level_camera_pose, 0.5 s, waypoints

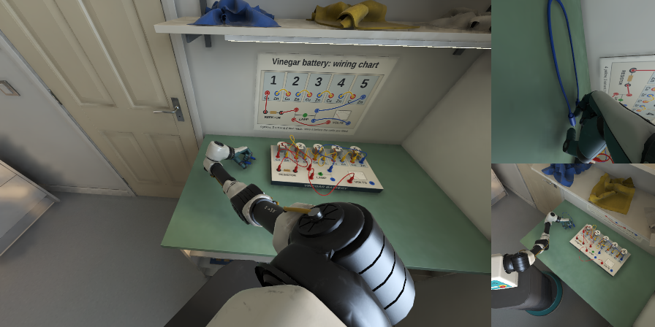R 26 626 602, 67 72 -19, 27 1 96, 11, tips 17 28 106, 17 66 108, 6 43 74, -10 40 66, -22 39 59. Base. Head -45 45. Camera 1483, 1 72 70, 100 -1 0
R506657401567572481527501596011t500500500i500500500m500500500r500500500l500500500 B500500500 E500500

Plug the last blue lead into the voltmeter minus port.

R506658400567572481527501596012i501500499l500500499
